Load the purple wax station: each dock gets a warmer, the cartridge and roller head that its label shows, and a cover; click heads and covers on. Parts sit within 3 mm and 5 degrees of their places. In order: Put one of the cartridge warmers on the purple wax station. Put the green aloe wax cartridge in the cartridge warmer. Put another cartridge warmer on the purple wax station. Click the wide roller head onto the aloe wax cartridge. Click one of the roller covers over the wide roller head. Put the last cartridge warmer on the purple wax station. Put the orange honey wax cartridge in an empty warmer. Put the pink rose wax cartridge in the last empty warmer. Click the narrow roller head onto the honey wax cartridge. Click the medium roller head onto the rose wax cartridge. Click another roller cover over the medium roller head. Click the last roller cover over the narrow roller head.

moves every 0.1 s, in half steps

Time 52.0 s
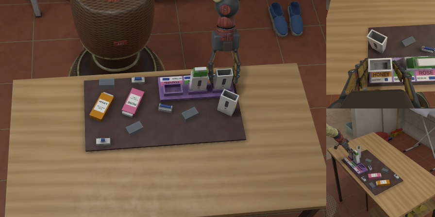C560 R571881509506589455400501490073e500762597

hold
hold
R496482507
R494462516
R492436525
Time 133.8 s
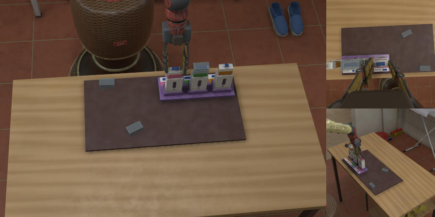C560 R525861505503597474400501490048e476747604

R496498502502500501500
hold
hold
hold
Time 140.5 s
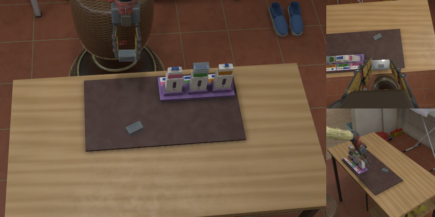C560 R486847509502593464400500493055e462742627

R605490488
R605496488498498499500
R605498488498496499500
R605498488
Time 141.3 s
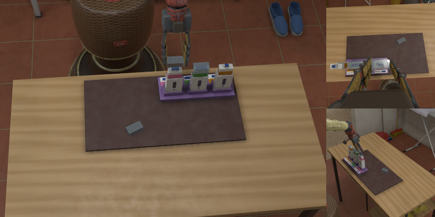C560 R525849505503593464400500491055e473744612

R499514502
R496504502
hold
R499498502
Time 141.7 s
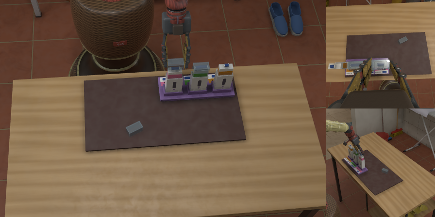C560 R525851505504593464400501490055e473744611

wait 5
R496496502
hold
hold
R497496500
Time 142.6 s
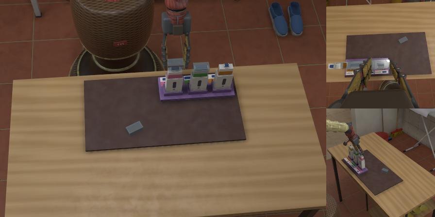C560 R525852505504593464400500490055e473744611

hold
hold
R497502503
R497506503
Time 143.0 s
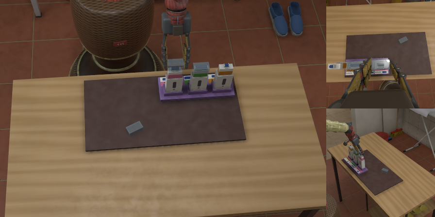C560 R525852505504593464400500490055e473744611

R497506503
R497506503
R499508504
R499508502
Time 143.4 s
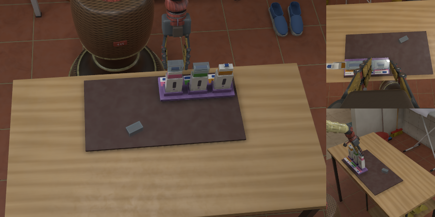C560 R525854505504593464400500490055e473745611

R499506502
R499506502
R497508503
R496508502
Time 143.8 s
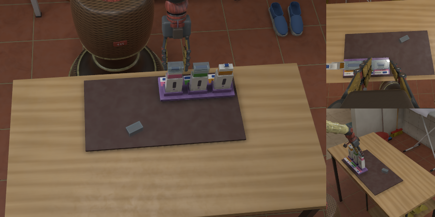C560 R525857505504593464400500490055e474745610

R496508502
R497508503
R497508503
R497506503
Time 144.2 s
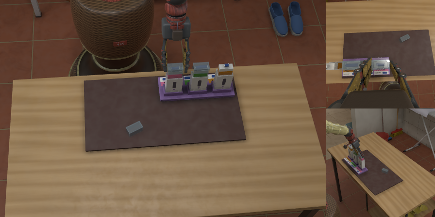C560 R525859505504593464400500490055e474746609

R497506503
R496508505
R496512505
R496516505
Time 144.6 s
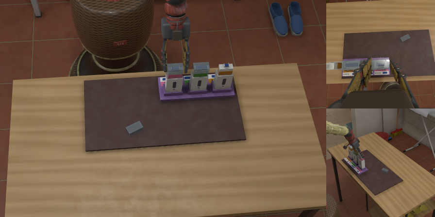C560 R525859505504593463400501490055e474746609

R495520503
R495522503
R493526505
R495530506
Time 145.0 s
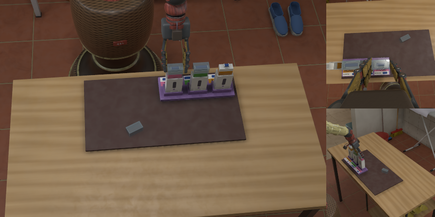C560 R525860505505593463400501490055e474746609

R497498500500500500500
R497498500502500501500
hold
R496498505
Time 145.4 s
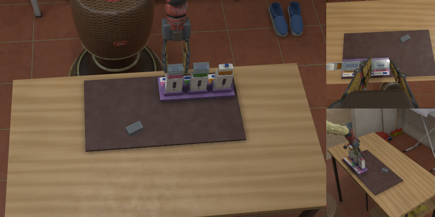C560 R525859505504593463400501490055e474746609

hold
hold
hold
R496498502502500501515
hold
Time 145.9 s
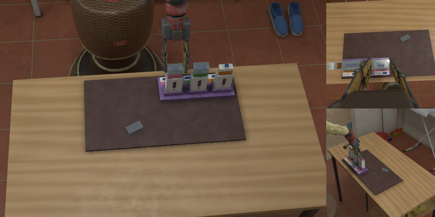C560 R525859505504593463400500490055e474746609

hold
hold
hold
hold
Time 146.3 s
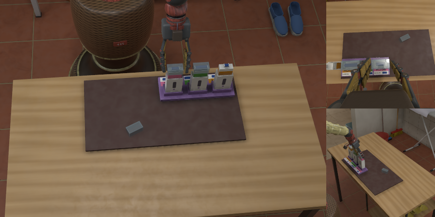C560 R525860505504593464400500491068e474746609

hold
hold
R497492503
R498472509
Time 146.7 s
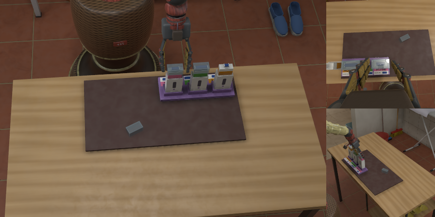C560 R525859505503593464400500490070e474746609

R494452511500500500510
R483440502500498500500
R470446483501494498500
R449470455501490498500
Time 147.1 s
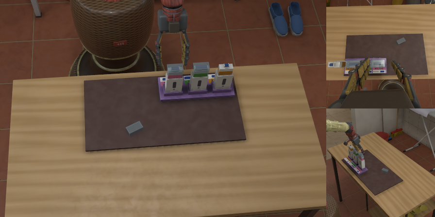C560 R521848504505593464401501487075e471743613

R431498433500488500500
R424510422497486500500
R425508425497484500500
R423504426497482500500
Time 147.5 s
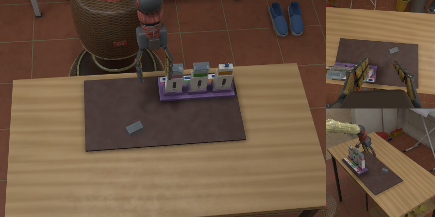C560 R505850487509593465403501476080e470745605

R425508428497482500500
R426520429496482499500
R434534435496482499500
R449548452497484500500
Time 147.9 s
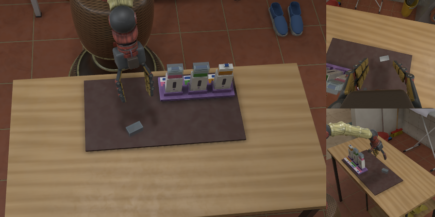C560 R491856472515592465407501463080e467748592

R466558472497486500500
R482566488497488500500
R493568496497490500500
R497572500497490500500
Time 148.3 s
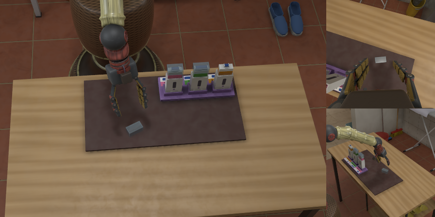C560 R487871468518592465411501455080e465754583

R499570502498492499500
R499566504500494500500
R500556503500496500500
R500534503
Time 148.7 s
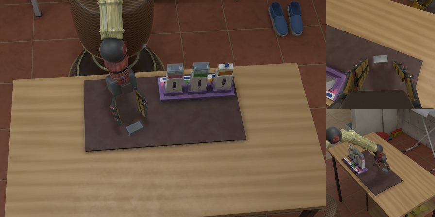C560 R487885468520592467413501451080e465759577

R499516504498498499500
hold
R499498502
hold
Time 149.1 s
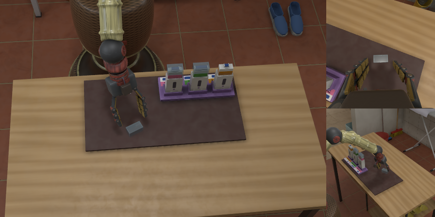C560 R487886469520592466413501450080e465760576

hold
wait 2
R500496503
R500496503
R500496503
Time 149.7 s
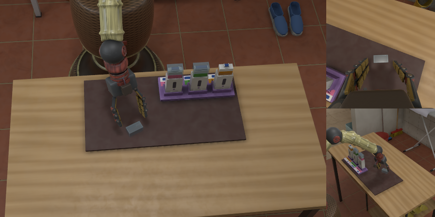C560 R487886469520592466413501450080e465760576

hold
hold
R502508494
R506522487500502500500
R508530484
